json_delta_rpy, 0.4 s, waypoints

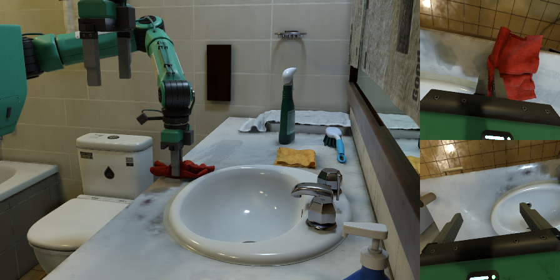R 595 -222 1114, 0 0 -100, 0 100 0, 110. L 603 126 824, 0 -1 -100, 4 100 -1, 8. Camera 920 -889 1181, -21 95 -25, 98 22 0

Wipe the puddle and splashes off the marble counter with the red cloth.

{"right": {"position": {"x": -0.5, "y": -0.1, "z": 0.0}, "rotation": {"roll": -0.1, "pitch": -0.1, "yaw": 0.0}}, "left": {"position": {"x": -1.1, "y": -41.2, "z": 0.0}, "rotation": {"roll": -0.2, "pitch": 0.1, "yaw": -0.1}, "grip": 0.04}}
